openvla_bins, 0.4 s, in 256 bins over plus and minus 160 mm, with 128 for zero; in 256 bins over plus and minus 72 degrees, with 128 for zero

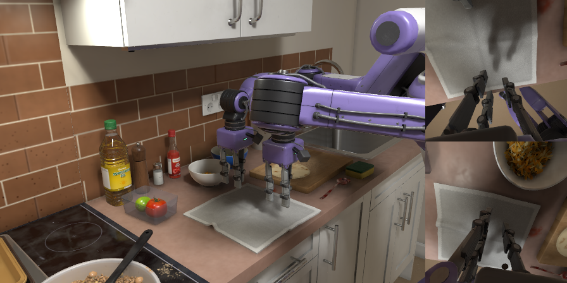R 75 114 1208, 4 95 30, 72 -24 66, 30. L 197 152 1077, 4 95 31, 71 -24 66, 29. Camera 562, -4 -95 -30

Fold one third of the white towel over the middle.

79 147 83 128 128 128 59 80 146 84 128 129 128 58
